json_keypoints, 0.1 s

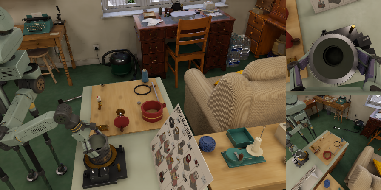R 584 -420 115, 47 -5 -88, -27 -96 -9, 111. Base. Camera 720 -1187 942, 11 80 -59, 98 -17 -5
{"arm": {"points": [528.0, -414.3, 220.9, 602.2, -357.3, 121.1, 566.8, -483.0, 109.2]}, "base": [0.0, 0.0, 0.000]}

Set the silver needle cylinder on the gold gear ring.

{"arm": {"points": [528.1, -412.3, 223.5, 599.7, -362.5, 121.2, 566.9, -479.0, 113.3]}, "base": [0.0, 0.1, 0.000]}
